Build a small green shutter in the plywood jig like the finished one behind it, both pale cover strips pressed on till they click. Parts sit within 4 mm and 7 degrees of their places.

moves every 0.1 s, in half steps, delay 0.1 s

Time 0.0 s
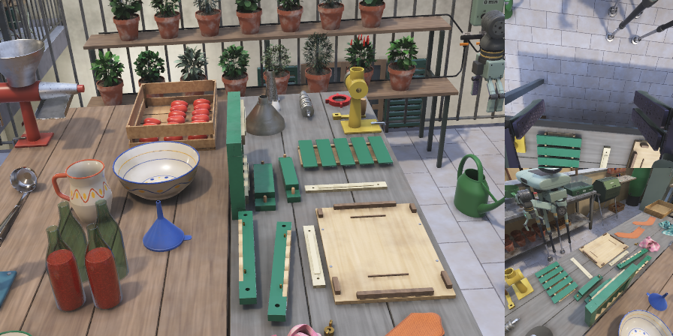C530 R665690672500600500513500401120e746668661

hold
B503499499
B511496498
B522492496
B533488494
B543484492
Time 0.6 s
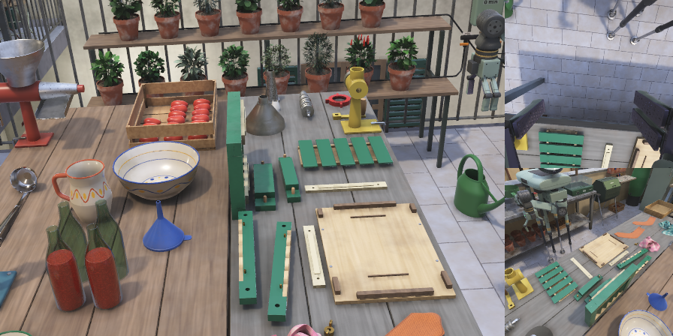C530 R660690674500600500512500401120e742668662

B551481490
B558478489
B563476488
B566475487
B565476487
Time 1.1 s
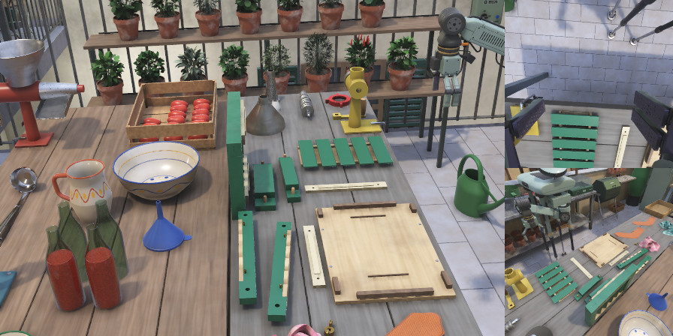C530 R633691685500600500509500400120e717668670

B563477488
B560478489
B554480490
B547482491
B538486492
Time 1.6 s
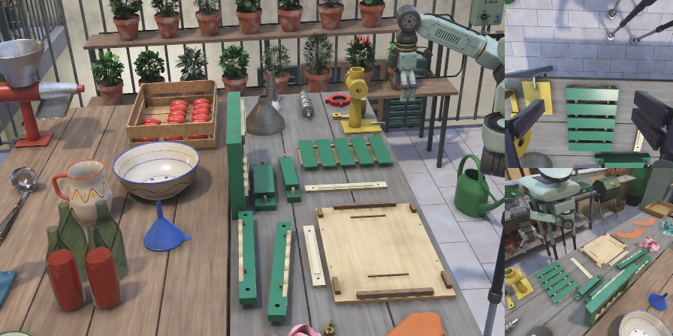C530 R606691699500600500504500400120e688668680

B527490494
B515494497
hold
hold
hold
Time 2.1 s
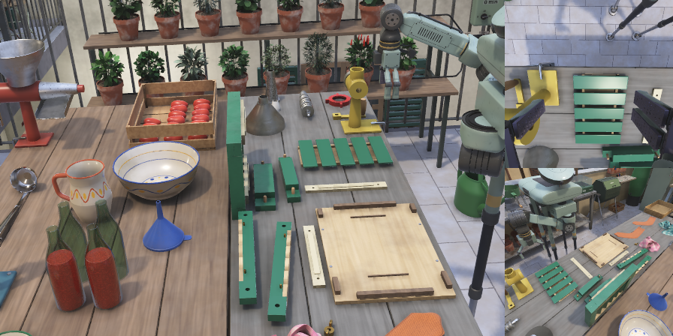C530 R597691703500600500503500400120e677668685

hold
hold
hold
hold
R481506487500510500460e494484495
R461512474500520500460e480486502
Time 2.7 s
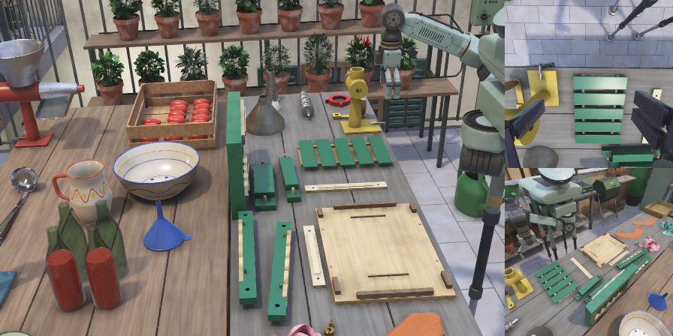C530 R597690703500600500503500400120e677668685

R442516459500530500460
R430520454500536500460
R424522450500540500460e444492515
R426522449500538500460e442498515
R423522446501538502462e436500515
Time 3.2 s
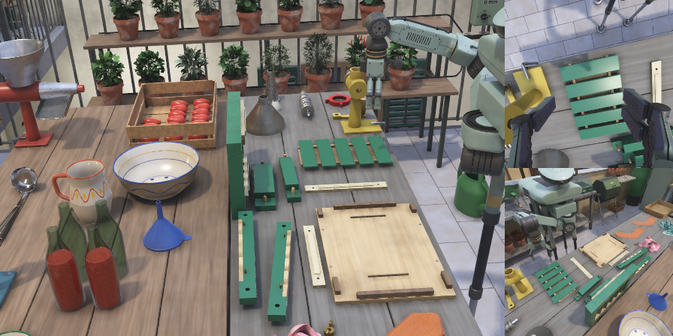C530 R581695692500600500474500404088e664664688

R424522448501540502500e434496511
R424522448499540502500e430500511
R426522449498540501500e431498506
R426522449500540500500e428502505
R426520449500538500500e427496499
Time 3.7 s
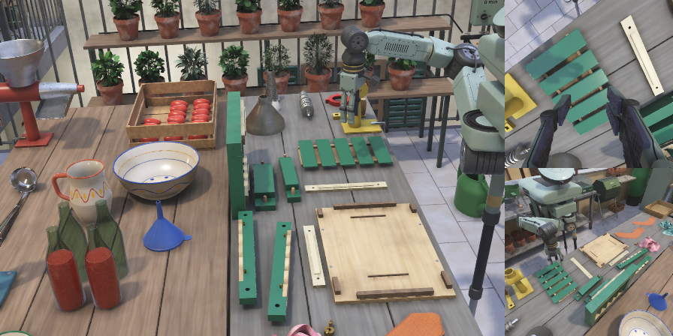C530 R563701680500600500445500417055e650664690

R424522450501538502500e423508500
R424522448501540502500e418516499
R426522449501540502500
R424522448501540502500
R424520450501538502500
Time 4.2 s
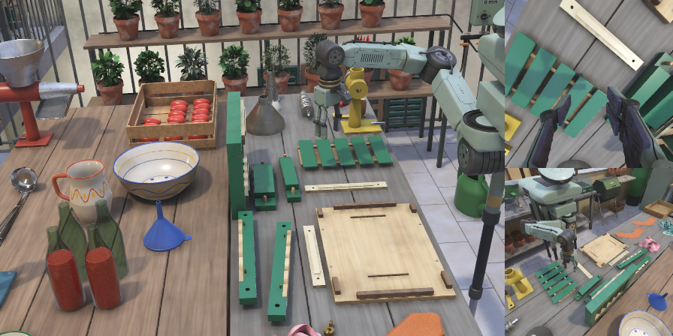C530 R544706667501600500419501441055e629665689

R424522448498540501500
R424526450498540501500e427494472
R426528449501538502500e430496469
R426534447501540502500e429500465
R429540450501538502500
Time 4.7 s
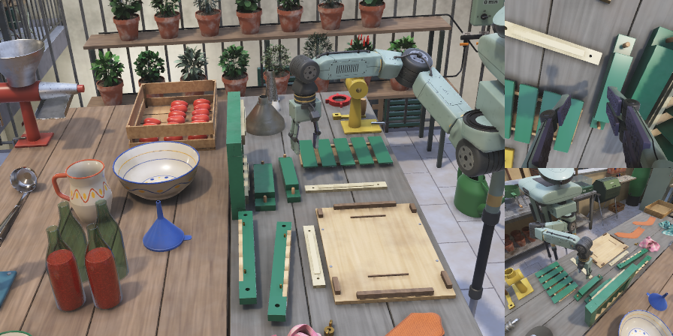C530 R525712654501600500404501472055e609664682

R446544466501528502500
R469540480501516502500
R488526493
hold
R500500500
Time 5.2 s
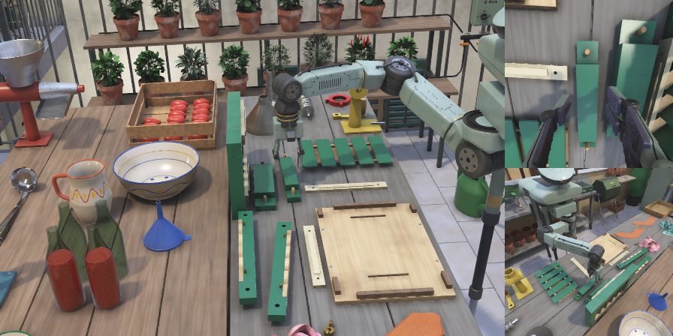C530 R513722646500600500400500493055e598667677

hold
R499502498500500500497
R495514491
R490530482500498500500
R491540484500496500500e489514499
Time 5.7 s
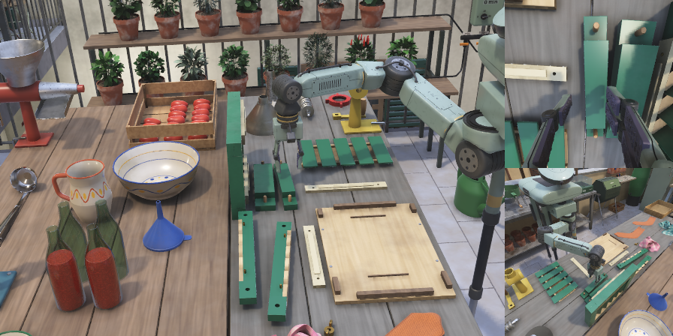C530 R513723645500600500400500493052e597668677

R495542491e494514502
R499538498e497514505
R499536498e500516506
R502534499499500498478
hold
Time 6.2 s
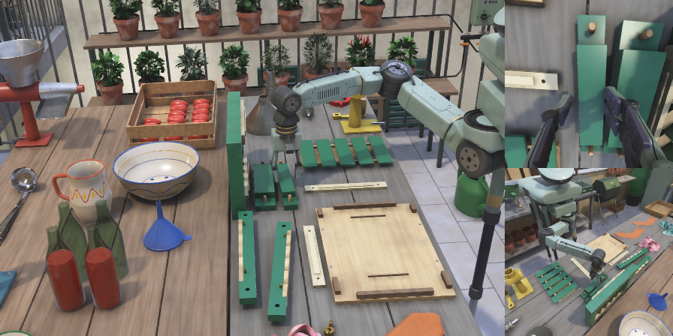C530 R511730643498600500400498491052e595671677

hold
hold
hold
hold
hold
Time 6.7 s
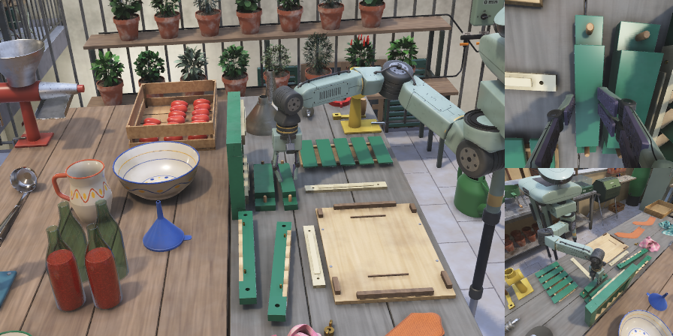C530 R511730643496600499400496492039e596671678

R504538501
hold
R504538501499500490496
hold
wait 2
R502512501
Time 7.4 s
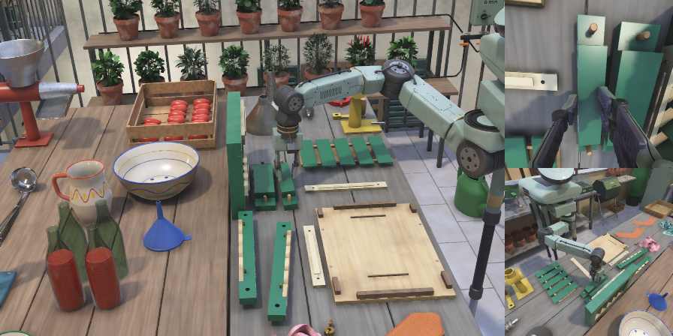C530 R511729643496600501400496492033e596670678

R502490501499500490516
R501480496
R498474488499502496500
R500480485
R498488486500504500500
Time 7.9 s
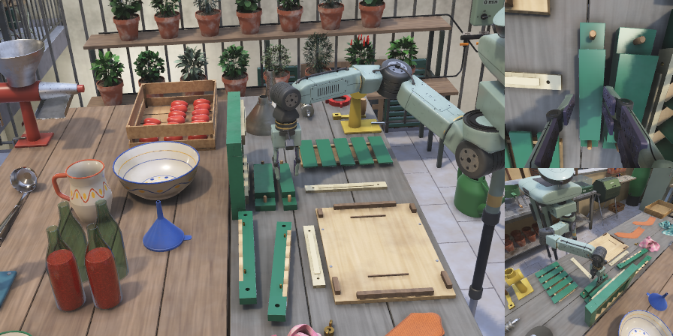C530 R511725641500600500400500492050e595669676

R498494492
hold
hold
hold
R501522498e498504501
R501542498e499512504
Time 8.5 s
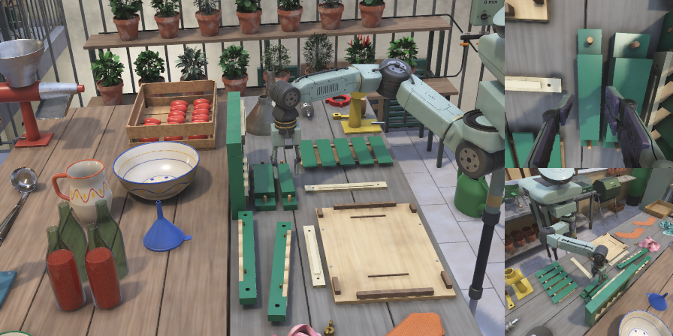C530 R511724640500600500400500494050e594669675

R500550500e498520507
R500542500e498520507
R500526500e497512503
Re498504501
hold
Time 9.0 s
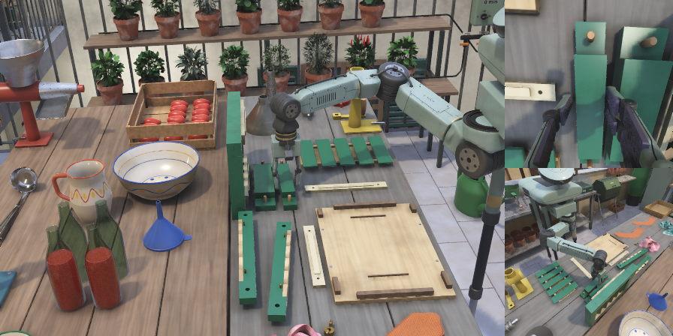C530 R511734640500600500400500494050e594672676

R500500500499500498481
hold
hold
hold
hold
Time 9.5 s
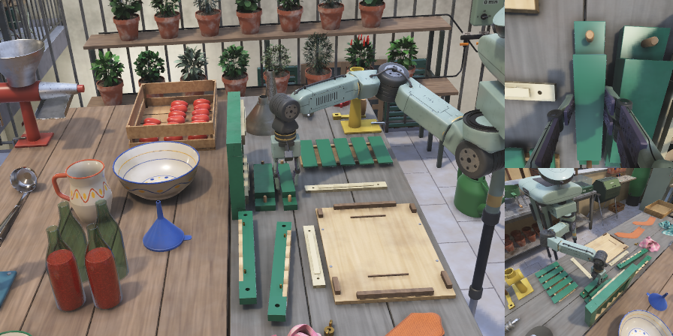C530 R511734640501600500400501494040e593672676

hold
hold
hold
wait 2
R500474500
R502446499
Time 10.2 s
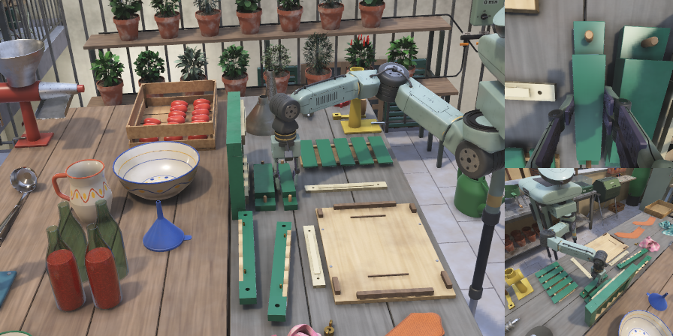C530 R511734640500600500400500494039e593672676

R507416496501496502500e509460489
R514406492501488502500
R528420481500478500500e513482500
R542444473500470500500e514500511
R549468469502464499500
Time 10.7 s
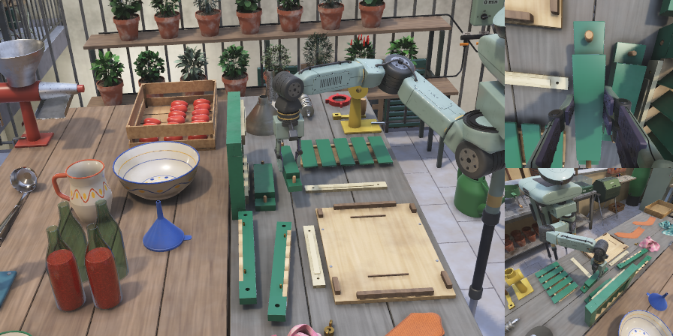C530 R514715638500600500401500486039e596665675

R550478466502462499500
R552486466501462498500
R552490466499462498500
R552494466500460500500
R552496464500460500500
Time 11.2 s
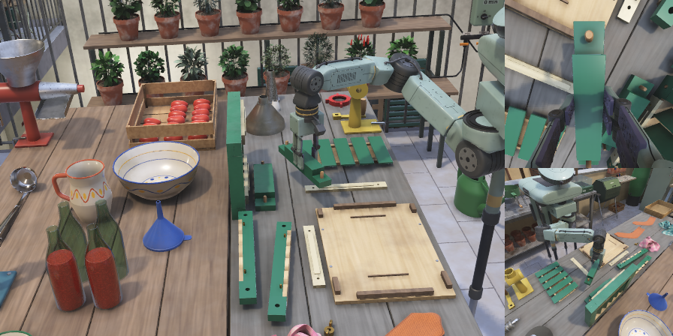C530 R527710629500600501411500454039e601665678

R552496464502462499500e515498508
R552498466502462499500e515500508
R550498466500462500500e513504509
R550500466500462500500
R550500466500462500500
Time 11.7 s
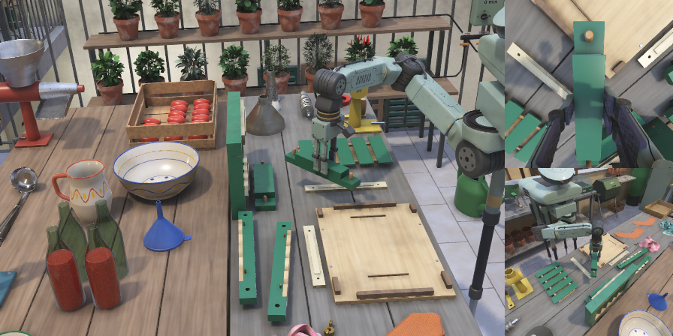C530 R540709620498600502432500427039e605666681

R552500466500462500500e512496505
R552500464500462500500e511490503
R552502464500462500500e507496502
R552506466500462500500
R552512466500462500500
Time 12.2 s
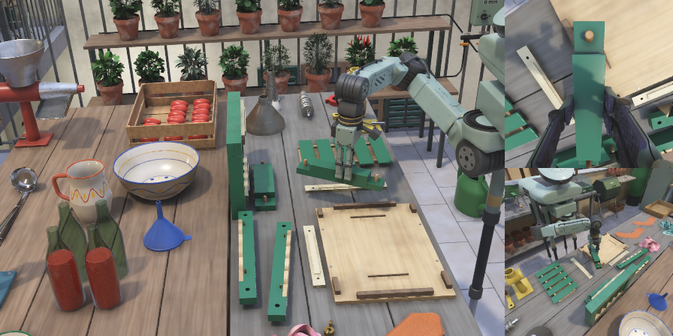C530 R554710611497600501461500408039e607666682

R550516466500462500500
R550524466500462500500
R547540469500464500500
R540552473500470500500
R528556481500480500500e491526505
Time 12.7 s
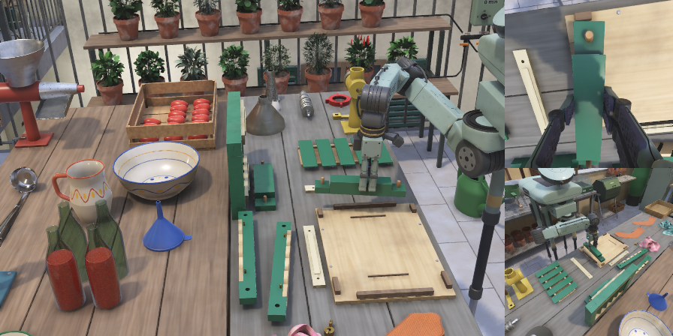C530 R567715603496600500493500400039e605672683

R512548490500492500500e497514503
R503528497
hold
hold
hold
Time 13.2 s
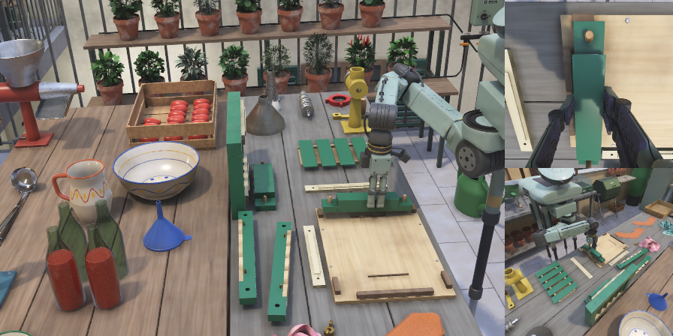C530 R570725600496600500502500400039e604676684

R501500502
R502502506
R501504510
R500504508
R501506504
R504508501500498500500
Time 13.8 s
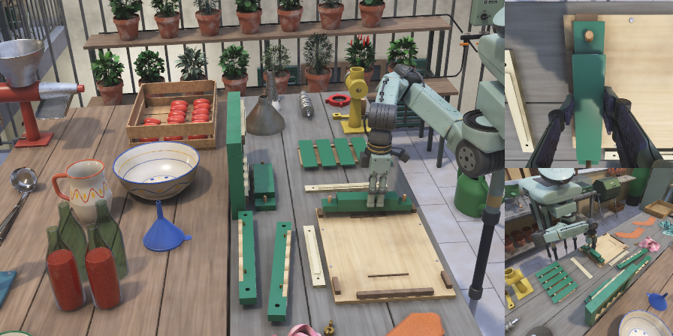C530 R570726601496600500502500400039e605677685

R505508503
R503508503
R499508504499500498500
R499508502
R498506501501500496500
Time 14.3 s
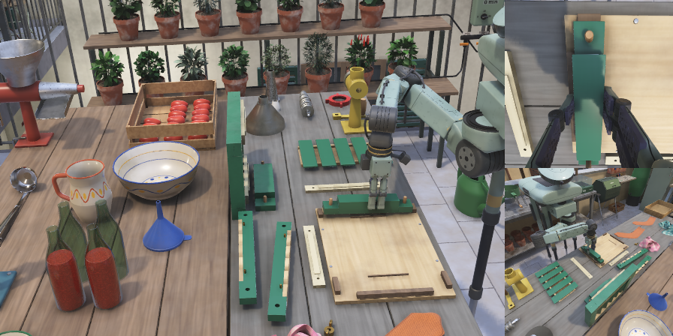C530 R571729602497600500503500400039e606678686

R498506501501500496500
R498508501501500496500
R500510500
R500508500500500500500
hold
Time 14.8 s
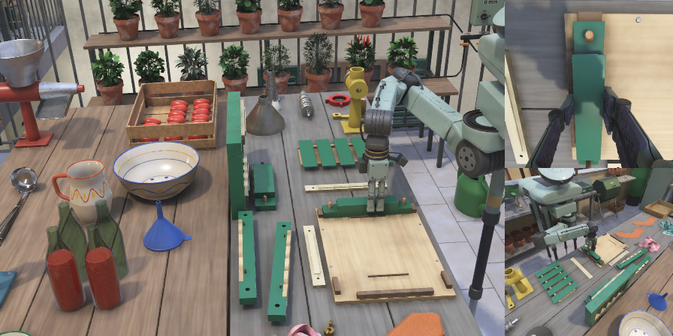C530 R571731602500600500503500400039e604680685

R500498500
hold
hold
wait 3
R502500499500500500510
hold
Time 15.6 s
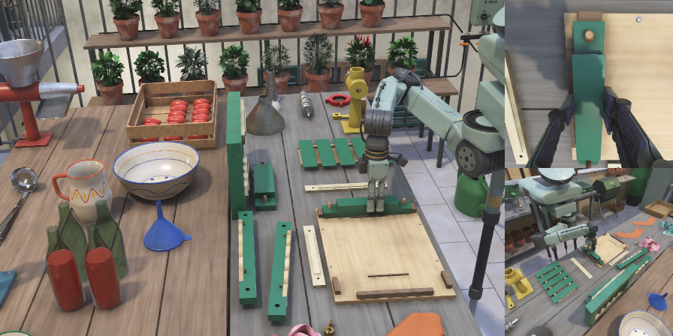C530 R571731602500600500503500400039e605680685

hold
hold
hold
hold
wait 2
R500474500
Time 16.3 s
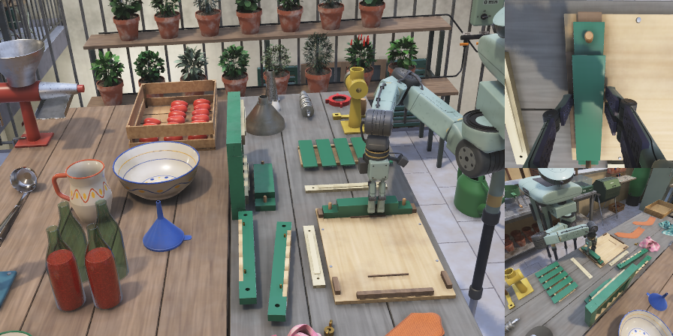C530 R571731602500600500503500400050e605680685

R496446501500502500500
R483434507500510500500
R467442516500522500540
R451458525500532500540
R442472528500538500540
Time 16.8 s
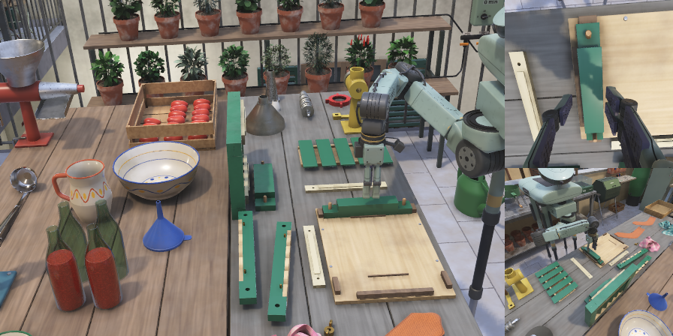C530 R566718604500600500493500400053e605675684

R436484530500540500537e502476493
R436490530500540500500
R436494532500540500500
R438498531501540502500
R436500532501540502500
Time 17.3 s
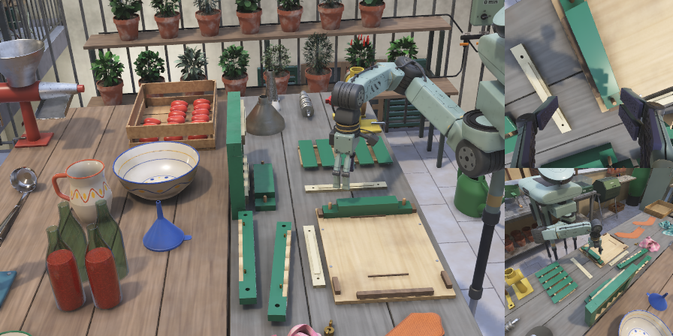C530 R550715612501600499459500409094e605670682

R436500532501540502500
R438500529500540500500e488486487
R436500530500542500500
R438500529501540502500
R438500531501540502500
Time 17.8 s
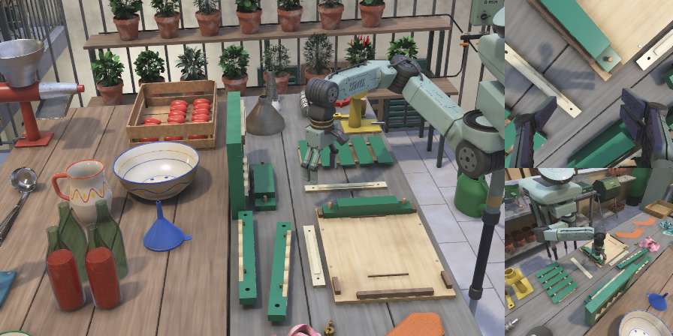C530 R532715621501600499426500432094e600667679

R440500530501538502500
R438500529502540501500
R438502529502540501500e472492477
R438504529500540500500e472494477
R438504531501540502500e472498477
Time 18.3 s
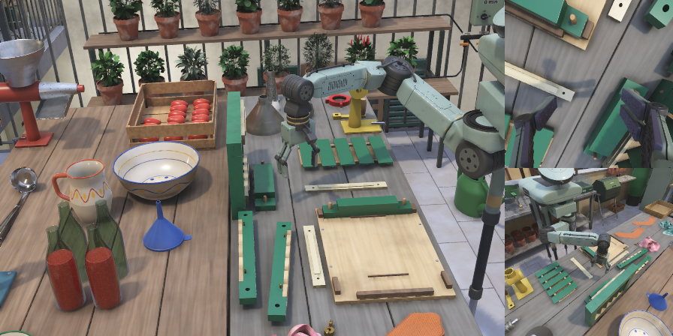C530 R518715628501600500409501459094e595666675

R438508529501538502500e470504478
R438514529501538502500e468508476
R442520528501536502500
R454528522501530502500
R470532513501520502500
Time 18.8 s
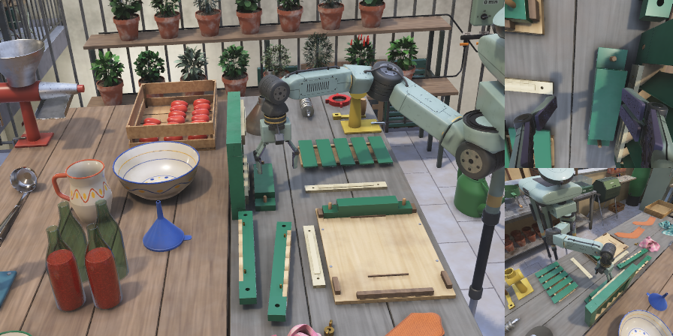C530 R503718635501600500400501492094e587668668

R487522504
R496508501
R500500500
R500500500500500500500
hold
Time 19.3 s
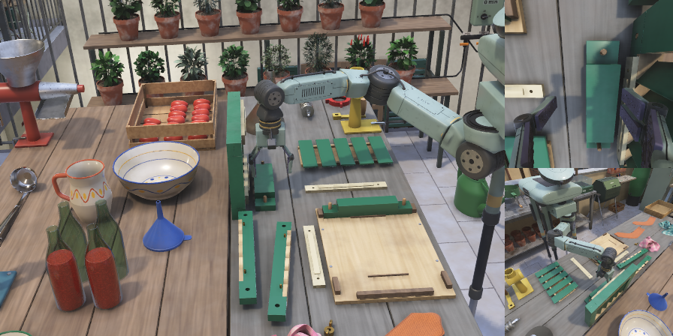C530 R500722636500600500400500498094e584670667

hold
R493516512
R486530523
R485538521
R491532511
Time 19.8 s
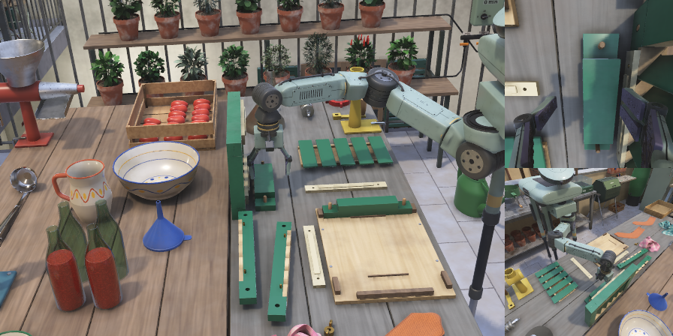C530 R498726639500600500400500498094e584672668

R497528503e501508504
R500526500
R500526500
R500524500
R501514502
